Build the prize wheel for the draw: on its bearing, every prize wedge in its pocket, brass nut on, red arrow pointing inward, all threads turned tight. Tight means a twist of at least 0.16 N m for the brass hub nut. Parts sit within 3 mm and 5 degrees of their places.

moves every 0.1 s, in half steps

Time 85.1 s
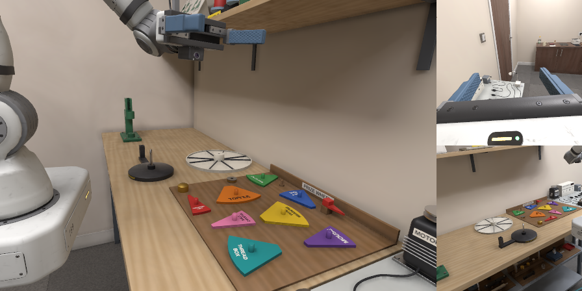C515 R507480347564507423423497436110e402418363

R500500500500500500460
R501502516502496500460
R503504542502492502460
R505512574504486506460
R507526600507478508466
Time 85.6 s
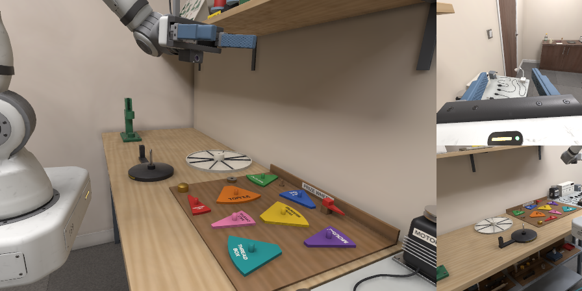C515 R508482358569510428428497430077e403418364

R508542614509472507500
R508554616511468509500
R508566614511466511500
R507574610509464513500
R507580608509462513500
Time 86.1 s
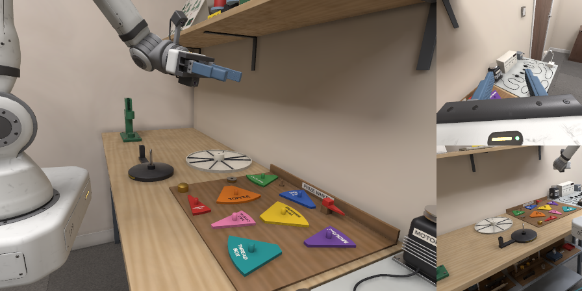C515 R510498388585523453452498412056e410418370

R507584606509462515500
R505584606507462516500
R503584606505460516500
R501584606505460516500
R501584604505460518500
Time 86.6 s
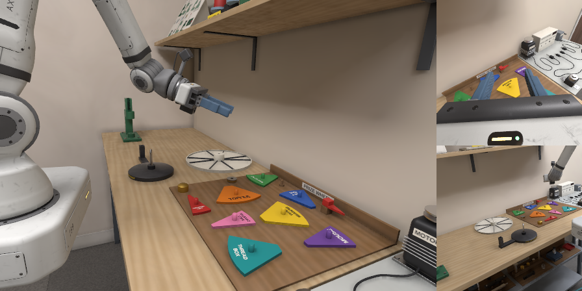C515 R511520416592536485485499401056e420421383

R501586604503460518500
R501588602501460516500
R501590600501462516500
R498592596499462516500
R498594592499464514500
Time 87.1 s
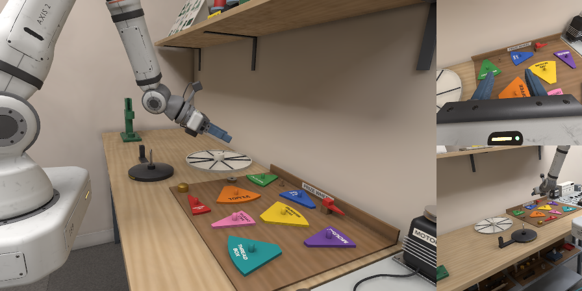C515 R511543442586549516519499402056e432429399

R498598588497466514500
R499594580497470512500
R499586570497474510500
R498570554499478508500
R499550540498484506500
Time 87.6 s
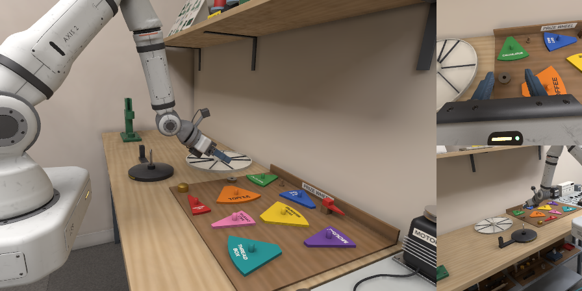C515 R511565460575557533541500409056e445443415

R499528522
hold
hold
hold
R502502500
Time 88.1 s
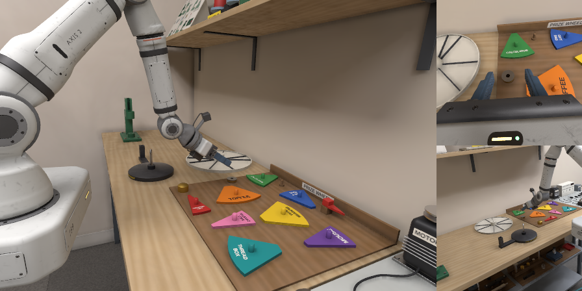C515 R511567462574557535543500409056e446445417

R511516507
R521534515
R532552522
R534558524
R527552518
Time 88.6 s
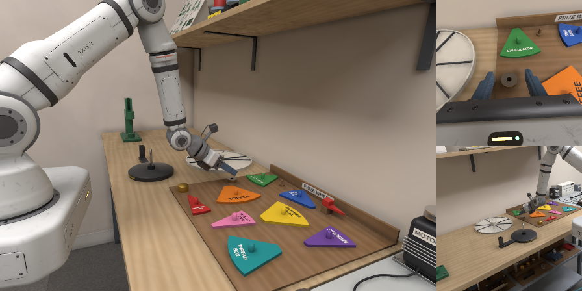C515 R518579467574558534542500409056e453455423

R519540513
R511528507
R504522504
hold
R498504500
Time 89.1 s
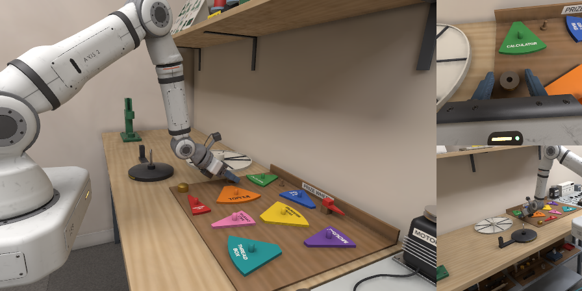C515 R520585468574557535542500409056e457462426

hold
R500500500500498500460
R500500500500500500460
R500500498500500500460
R500498500500500500460
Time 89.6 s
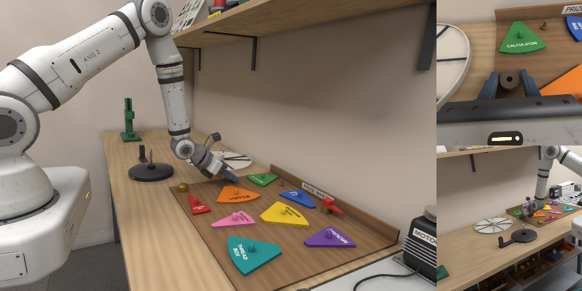C515 R519585468574557535543500410038e457462426

R500498500500500500460
R500498500500500500490
R498500500500500500490
R500500500500500500490
hold
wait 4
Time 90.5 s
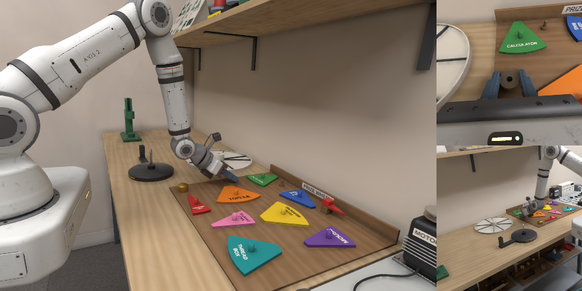C515 R520585468574558535543500410035e457462426

R500476500
R494452500
R472430502500502500500
R446422508500504500500
R417430514500506500500
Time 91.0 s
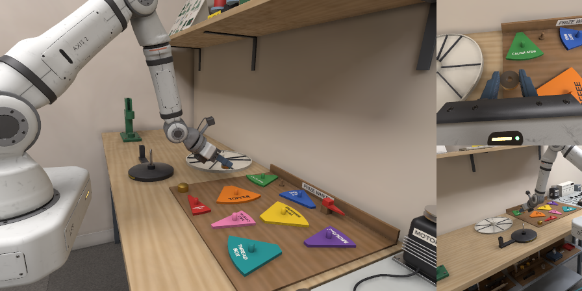C515 R512570470575558534541500409035e448451422

R393446517500506500500
R381462518500506500500
R379472518500508500500
R379476518500508500500
R377478520500508500500
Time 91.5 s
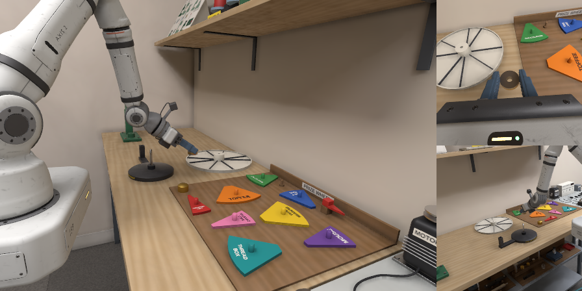C515 R480561474577557529535500406035e426441423

R377480520500508500500
R377486520500508502500
R377490520500506502500
R377494520500506500500
R385500520500506500500
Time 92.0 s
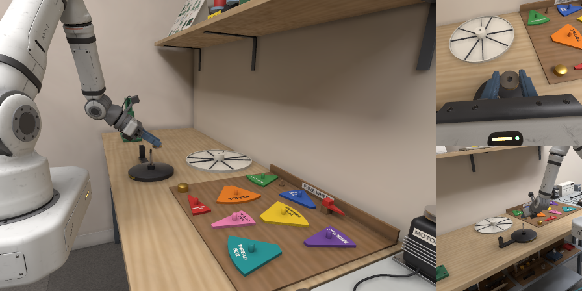C515 R448558480578557524529500404035e404439425

R399506519500506500500
R425506515
R449506509
R476502506
hold
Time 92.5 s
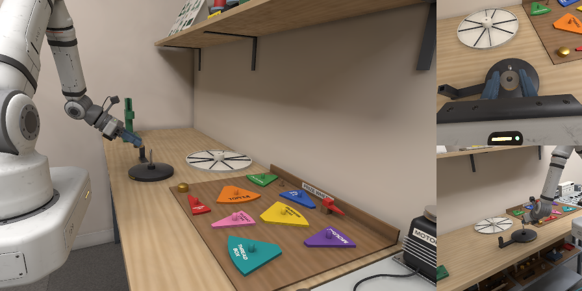C515 R433559482579557522527500404035e393441427

R500500500
hold
R502500500
R518500505500502500500
R535502508
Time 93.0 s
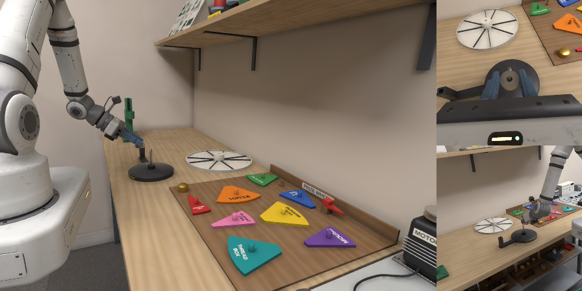C515 R435559483579558521526500403035e394442427

R545504511
R545506511
R531512508
R514520505
R504520502
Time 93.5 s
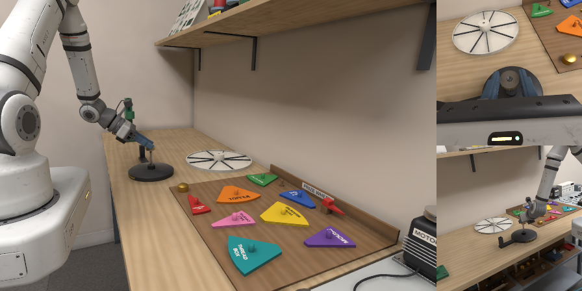C515 R443563485579558521526500403035e399444431

R502514500
R500508500
hold
hold
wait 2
R500502500
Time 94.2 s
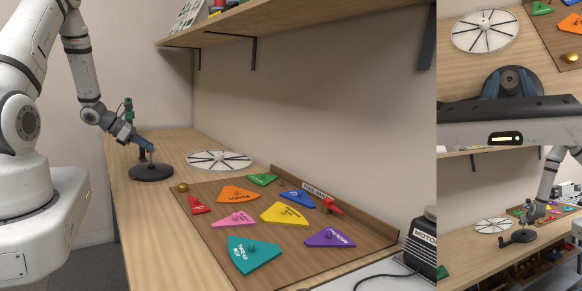C515 R443564485579558521526500403035e399445432

R502504500
R502506500
R500504500
R498504500
R500498500
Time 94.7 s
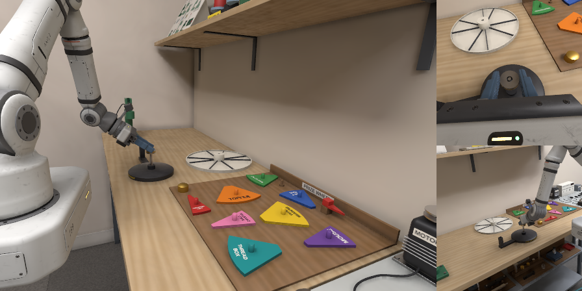C515 R443565485579558521526500403035e399446433

hold
hold
hold
R500500500
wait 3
R500500500
R500500502
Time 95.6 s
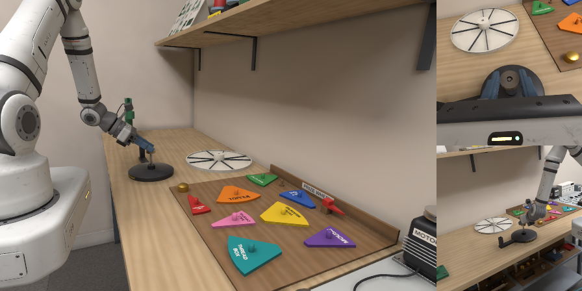C515 R443565485579558521526500403035e399446433

R498500502
R498500500
R498500498
R498500496
R500500496
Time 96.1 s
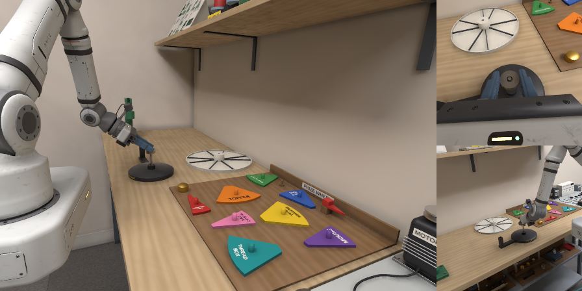C515 R443565485579557522526500404035e399446433

R502500498
hold
R504500500
R502500502
R500500502
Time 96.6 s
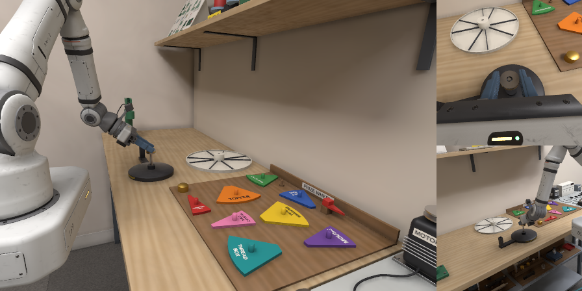C515 R443565485579558521526500403035e399446433

R498500502
R496500500
hold
R500500496
hold
